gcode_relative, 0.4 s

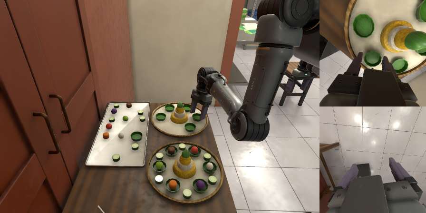R 418 -349 851, 0 0 -100, 0 -100 0, 94. L 325 319 845, -5 14 -99, 93 37 0, 59. Base. Camera -469 709 1462, 81 -20 -55, -24 -97 0

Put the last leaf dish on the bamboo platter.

T2 G91 G1 X-52.2 Y51.8 Z16.6 A-0.5 B0.0 C-1.0 S66.8
